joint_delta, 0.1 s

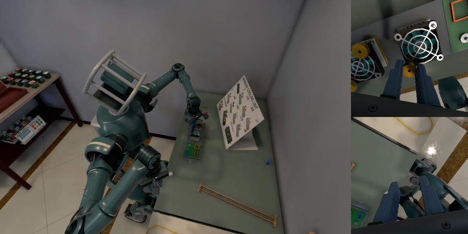R joints 114 70 -79 127 -61 112 111, 302 -278 274, 0 0 -100, -74 -67 1, 31. L joints 109 63 -111 126 -86 82 -150, 364 246 103, 0 0 -100, -52 -86 0, 19. Torso joints 293. Base. Camera 492 -600 1011, -20 69 -69, 97 26 -2

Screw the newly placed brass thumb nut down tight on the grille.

R498501499502498498500500 L498500499500497498445515 T502
